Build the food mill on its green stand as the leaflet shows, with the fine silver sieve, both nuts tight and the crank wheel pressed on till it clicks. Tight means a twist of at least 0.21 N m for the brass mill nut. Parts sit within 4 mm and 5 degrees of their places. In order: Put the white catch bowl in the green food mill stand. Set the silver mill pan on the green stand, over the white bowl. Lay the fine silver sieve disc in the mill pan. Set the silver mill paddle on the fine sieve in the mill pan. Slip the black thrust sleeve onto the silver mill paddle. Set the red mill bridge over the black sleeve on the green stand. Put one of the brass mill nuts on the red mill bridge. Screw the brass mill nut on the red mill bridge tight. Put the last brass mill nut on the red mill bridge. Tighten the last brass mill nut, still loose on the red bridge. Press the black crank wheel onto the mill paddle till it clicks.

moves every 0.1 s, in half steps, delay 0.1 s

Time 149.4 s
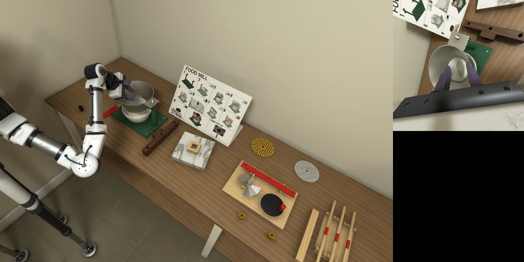C550 R444694454545581537504539408035e417696357

B501497499
B503494498
B505491496
B506488495
B507485494
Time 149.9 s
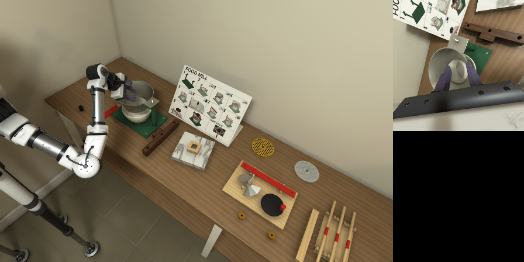C550 R448694452545581537503539408035e421696355

B509482493
R502500500 B510479491
B512476490
B513474489
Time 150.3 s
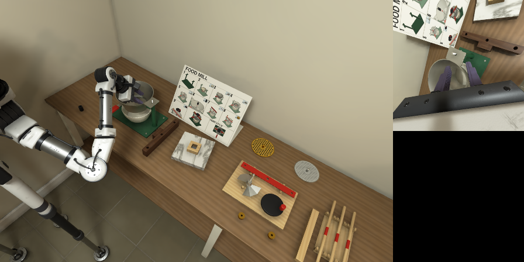C550 R458694449546581536502539408035e428696352

B514471488
B515469487
B516466486
B517464485
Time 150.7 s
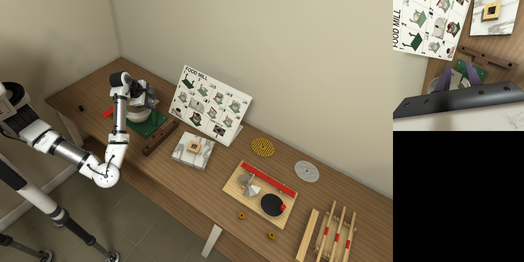C550 R477694440547581534498539408035e445695344

B518462484
B519461484
B520459483
B521457482
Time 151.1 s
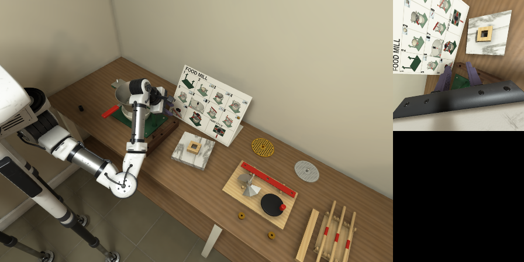C550 R498694430549581532494539408035e463695335

B522455481
B522454481
B522453481
B522452481
